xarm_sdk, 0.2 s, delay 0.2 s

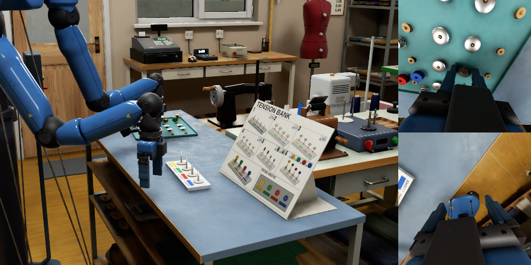R 555 -139 102, 0 0 -100, 0 -100 0, 94. L 284 611 22, 0 0 -100, 59 -81 0, 39. Base. Camera 1058 -1392 652, -26 92 -29, 96 27 1
right.set_servo_cartesian([555.4, -139.3, 102.3, 180.0, 0.0, 0.0])
right.set_gripper_position(850)
left.set_servo_cartesian([284.1, 611.5, 22.4, 180.0, 0.0, 36.1])
left.set_gripper_position(357)
base.move(0.0, 0.0, 0.0)

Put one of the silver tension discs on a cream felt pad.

right.set_servo_cartesian([555.4, -139.6, 102.5, 180.0, 0.0, 0.0])
left.set_servo_cartesian([284.1, 610.5, 23.2, 180.0, 0.0, 36.2])
left.set_gripper_position(203)
